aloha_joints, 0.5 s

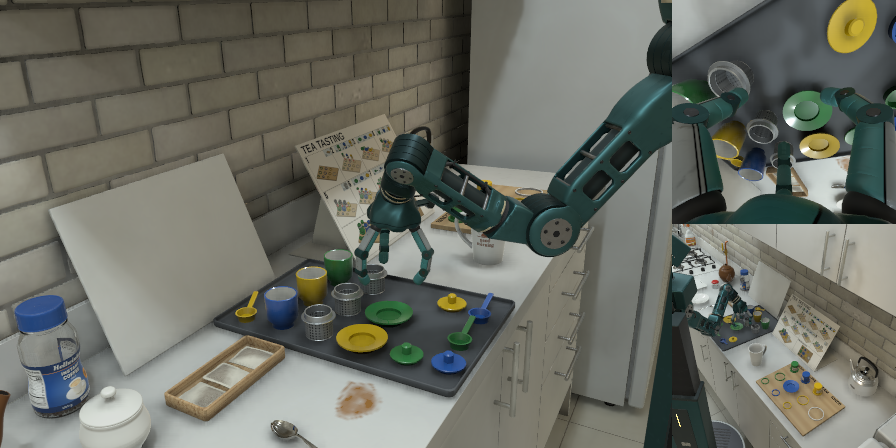R joints 13 34 93 -47 -112 -114, 520 -188 84, 7 -7 -99, 21 98 -5, 94, tips 0 -55 152, 48 28 152, -48 27 152. Torso joints 722. Base. Camera 899 746 539, -27 -90 -34, -95 30 -5
[0.230, 0.588, 1.619, -0.821, -1.948, -1.982, 0.63, 0.000, -0.055, 0.152, 0.048, 0.028, 0.152, -0.048, 0.027, 0.152, 0.722, 0.000, 0.000, 0.000]

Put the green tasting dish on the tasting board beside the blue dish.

[0.159, 0.634, 1.446, -0.768, -1.972, -1.867, 0.64, 0.000, -0.055, 0.152, 0.048, 0.028, 0.152, -0.048, 0.029, 0.152, 0.722, 0.000, 0.000, 0.000]
